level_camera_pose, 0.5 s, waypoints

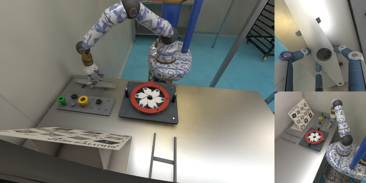R -302 592 648, 1 100 0, -93 1 -36, 60, tips 0 -35 145, 40 24 147, -30 11 145. Base. Camera 620, -1 73 68, 100 1 0
R425648412501600500407501464060t500500500i500500500m500500500 B500500500

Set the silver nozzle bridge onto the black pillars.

R443633404501600499407500464045t500514496i471479490m520503495
